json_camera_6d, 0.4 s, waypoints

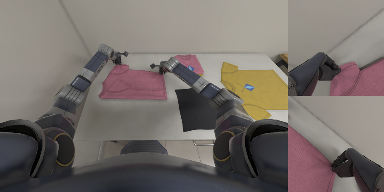R 138 -186 766, 0 42 91, 0 -91 42, 0, tips 16 42 124, 23 51 126, 6 49 127, -13 47 122, -28 49 109. L -197 -260 775, 0 44 90, 1 90 -44, 0, tips 13 -48 123, 22 -46 124, 1 -52 126, -13 -47 122, -28 -49 109. Base. Head 0 60. Camera 1407, 0 -50 -87
{"right": {"position": [0.138, -0.186, 0.766], "rotation": [-1.000, -0.004, 0.001, 0.004, -0.906, 0.423], "gripper": 0.000, "thumb": [0.016, 0.042, 0.124], "index": [0.023, 0.051, 0.126], "middle": [0.006, 0.049, 0.127], "ring": [-0.013, 0.047, 0.122], "little": [-0.028, 0.049, 0.109]}, "left": {"position": [-0.197, -0.260, 0.775], "rotation": [1.000, -0.005, 0.005, 0.006, 0.900, -0.436], "gripper": 0.000, "thumb": [0.013, -0.048, 0.123], "index": [0.022, -0.046, 0.124], "middle": [0.001, -0.052, 0.126], "ring": [-0.013, -0.047, 0.122], "little": [-0.028, -0.049, 0.109]}, "base": [0.000, 0.000, 0.000], "head": [-0.002, 1.048]}

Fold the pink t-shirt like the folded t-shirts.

{"right": {"position": [0.138, -0.184, 0.748], "rotation": [-1.000, -0.004, 0.000, 0.004, -0.941, 0.340], "gripper": 0.000, "thumb": [0.020, 0.076, 0.106], "index": [0.019, 0.031, 0.116], "middle": [0.005, 0.037, 0.119], "ring": [-0.013, 0.047, 0.122], "little": [-0.027, 0.049, 0.109]}, "left": {"position": [-0.196, -0.252, 0.730], "rotation": [1.000, -0.005, 0.005, 0.007, 0.925, -0.380], "gripper": 0.000, "thumb": [0.019, -0.078, 0.106], "index": [0.019, -0.029, 0.115], "middle": [0.005, -0.039, 0.120], "ring": [-0.013, -0.046, 0.122], "little": [-0.028, -0.049, 0.109]}, "base": [0.000, 0.000, 0.000], "head": [0.000, 1.046]}
